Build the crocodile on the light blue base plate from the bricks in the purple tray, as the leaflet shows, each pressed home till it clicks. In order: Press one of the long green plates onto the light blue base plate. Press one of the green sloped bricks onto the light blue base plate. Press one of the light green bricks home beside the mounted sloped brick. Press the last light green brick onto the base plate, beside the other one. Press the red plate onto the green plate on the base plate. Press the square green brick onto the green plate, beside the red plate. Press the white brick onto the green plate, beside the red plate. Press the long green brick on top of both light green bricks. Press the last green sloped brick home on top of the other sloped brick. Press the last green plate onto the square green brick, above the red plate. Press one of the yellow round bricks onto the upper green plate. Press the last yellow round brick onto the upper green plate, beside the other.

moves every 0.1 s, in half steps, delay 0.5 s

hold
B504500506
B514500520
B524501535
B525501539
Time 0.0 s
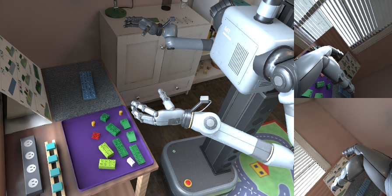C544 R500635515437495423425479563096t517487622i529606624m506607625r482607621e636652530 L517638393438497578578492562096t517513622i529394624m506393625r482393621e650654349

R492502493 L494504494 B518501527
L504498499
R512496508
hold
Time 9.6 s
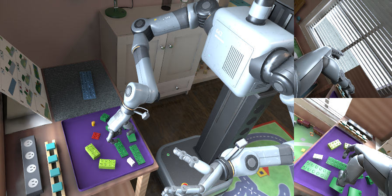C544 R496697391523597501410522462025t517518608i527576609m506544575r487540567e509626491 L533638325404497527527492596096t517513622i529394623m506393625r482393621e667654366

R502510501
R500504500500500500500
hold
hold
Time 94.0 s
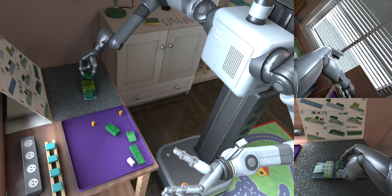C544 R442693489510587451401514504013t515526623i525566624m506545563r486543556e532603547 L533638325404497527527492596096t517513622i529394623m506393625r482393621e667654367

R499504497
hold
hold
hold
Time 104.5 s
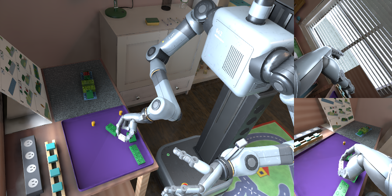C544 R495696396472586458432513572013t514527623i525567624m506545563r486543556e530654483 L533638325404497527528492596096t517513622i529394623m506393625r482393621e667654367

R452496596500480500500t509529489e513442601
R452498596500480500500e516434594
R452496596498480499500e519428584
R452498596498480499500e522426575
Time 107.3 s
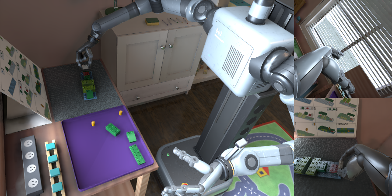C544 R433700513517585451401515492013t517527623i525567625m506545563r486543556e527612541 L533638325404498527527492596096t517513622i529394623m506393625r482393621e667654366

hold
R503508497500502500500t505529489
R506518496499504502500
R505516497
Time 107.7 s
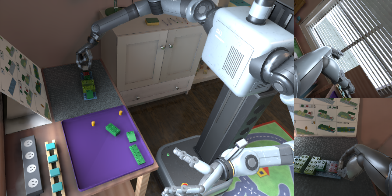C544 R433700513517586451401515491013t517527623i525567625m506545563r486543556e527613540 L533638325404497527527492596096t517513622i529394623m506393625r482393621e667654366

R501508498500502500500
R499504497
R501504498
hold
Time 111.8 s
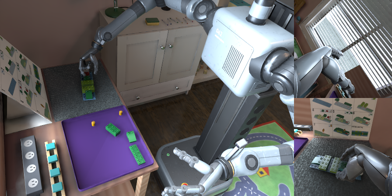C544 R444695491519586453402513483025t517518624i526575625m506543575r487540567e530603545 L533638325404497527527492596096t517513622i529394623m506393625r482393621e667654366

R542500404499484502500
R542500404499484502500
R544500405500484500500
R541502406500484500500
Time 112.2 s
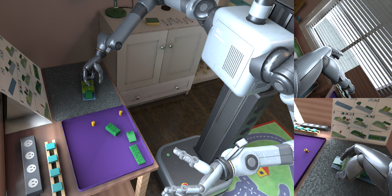C544 R454694470525587457405513470025t517518624i526575625m506543575r487540567e527601542 L533638325404497527527492596096t517513622i529394623m506393625r482393621e667654367

R542504404499484502500
R542508404499484502500e477538461
R541510406500484500500e473534453
R539512414500484500500e476532452
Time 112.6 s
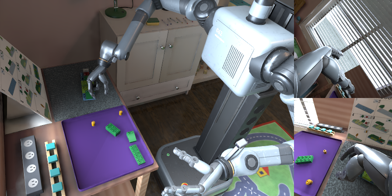C544 R464694449530587460410512459025t517518624i526575625m506543575r487540567e524606539 L533638325404497527527492596096t517513622i529394623m506393625r482393621e667654367

R536516421499484502500e480532451
R524520445499488502500
R512522470500490500500
R506518489
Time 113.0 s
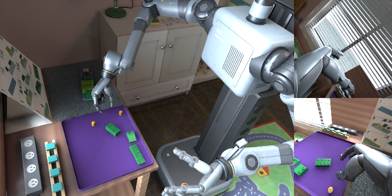C544 R474695429534587464415512448025t517518624i526575625m506543575r487540567e519614531 L533638325404497527527492596096t517513622i529394623m506393625r482393621e667654367

R501508496
R499504502
hold
hold
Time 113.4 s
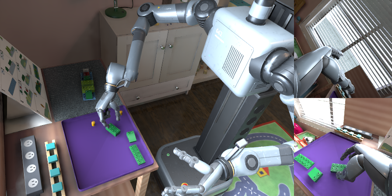C544 R482698412537587469422511439025t517518624i526575625m506543575r487540567e515621521 L533638325404497527527492596096t517513622i529394623m506393625r482393621e667654366

hold
R500508500
R498516499
R499522497
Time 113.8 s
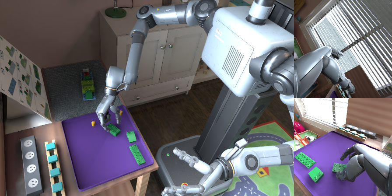C544 R483701411538587469423512437025t517518624i526575625m506543575r487540567e515622519 L533638325404497527527492596096t517513622i529394623m506393625r482393621e667654366

R501522498
R500520500
R500512500
R500506500501500503500
hold
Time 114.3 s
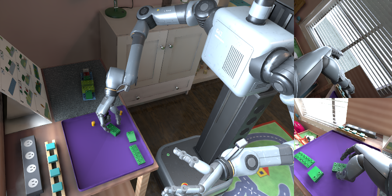C544 R482703411538587469423512437025t517518624i526575625m506543575r487540567e515623518 L533638325404497527527492596096t517513622i529394623m506393625r482393621e667654366

R500500500500500500500
hold
hold
Rt500503500i500498500
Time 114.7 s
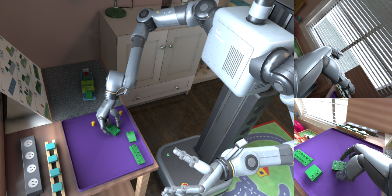C544 R483707410538587469423512437025t517518624i526575625m506543575r487540567e515625517 L533638325404497527527492596096t517513622i529394623m506393625r482393621e667654366

Rt499509500i499493500
Rt500512500i499489500
Rt500507500i499492500
Rt501507498i500493498m500500499r500500499
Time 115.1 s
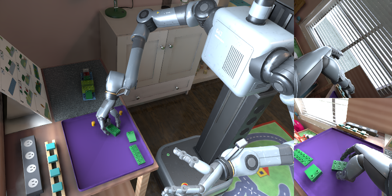C544 R482707410538588470423511437025t517518624i526575625m506543575r487540567e515626517 L533638325404497527527492596096t517513622i529394623m506393625r482393621e667654366

Rt502518494i499483494m500500497r500500497
Rt503529489i498473489
Rm500500497r500500497
Rt505529489i497471488m500500497r500500497
Rt507528490m500500497r500500497
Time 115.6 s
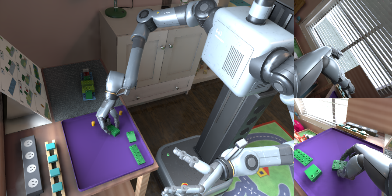C544 R482707411537588470423511437015t517525624i525569625m506543575r487540567e515626517 L533638325404497527527492596096t517513622i529394623m506393625r482393621e667654366

Rm500500497r500500497
hold
Rt508528490m500500497r500501497
R500498500
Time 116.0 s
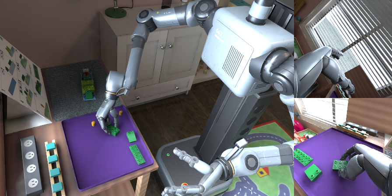C544 R482707410538588470423511437011t513528622i525568624m506543571r487540563e515626517 L533638325404497527527492596096t517513622i529394623m506393625r482393621e667654366

R500484500m500500497r500501498
R499468504
R489454520500506500500t508528490m500501498r500501499
R479450539500512500500
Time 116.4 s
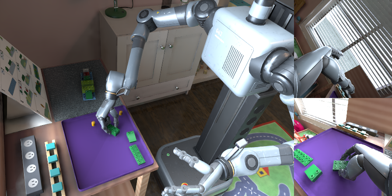C544 R482707410538588470423511437011t513528623i525567624m506543568r487540560e515626517 L533638325404497527527492596096t517513622i529394623m506393625r482393621e667654366

R467458563500516500500
R459468579501520498500
R455476584501520498500e520460547
R455482586501520498500e519458540
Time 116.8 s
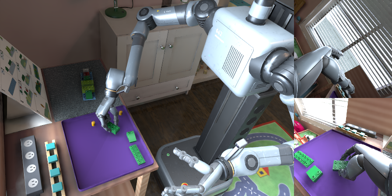C544 R481701412537588469422511439012t514528623i525567624m506544565r487541557e515622520 L533638325404497527527492596096t517513622i529394623m506393625r482393621e667654366

R452486587501520498500e520462536
R452490587500520500500t509529490m500501499r500501499e521468532
R452494587500520500500
R454498588501522498500
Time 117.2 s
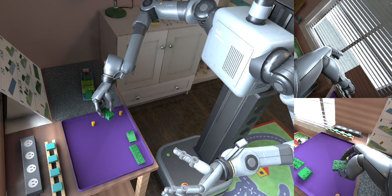C544 R473693428533588464414512450012t514527623i525567624m506545564r487542557e519614531 L533638325404497527528492596096t517513622i529394623m506393625r482393621e667654366

R455500586501522498500
R453500586500520500500
R452504587500520500500
R454510588501522498500
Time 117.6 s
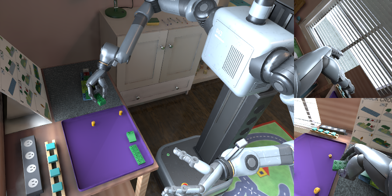C544 R463691444528587460408512463013t515527623i525567624m506545564r486543556e522608536 L533638325404497527527492596096t517513622i529394623m506393625r482393621e667654366

R459516579501522498500
R465520567500518500500
R479524544500514500500e495506496
R491526522502508501500
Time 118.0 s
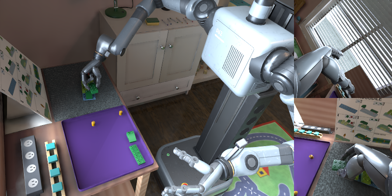C544 R452691463522587456403513478013t517527623i525567624m506545563r486543556e526604541 L533638325404497527527492596096t517513622i529394623m506393625r482393621e667654367

R496516507
R499508502
R500502500
hold
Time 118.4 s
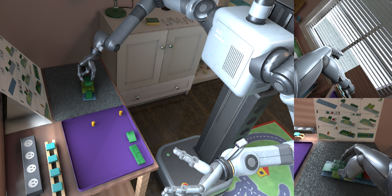C544 R443694479516587453401514492013t517527623i525567624m506545563r486543556e527604542 L533638325404497527527492596096t517513622i529394623m506393625r482393621e667654367

hold
hold
R500506500499500502500
R502512501499502504500
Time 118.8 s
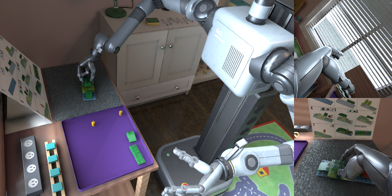C544 R442698481515587453401514494013t517527623i525567624m506545563r486543556e527605542 L533638325404497527527492596096t517513622i529394623m506393625r482393621e667654366

R501510503
R501506504
R499504502
R500506500
hold
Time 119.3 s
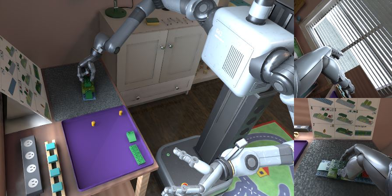C544 R442699481514587453401513494013t517527623i525567624m506545563r486543556e527606542 L533638325404497527527492596096t517513622i529394623m506393625r482393621e667654366

hold
R501510503
R501518503
R503524503
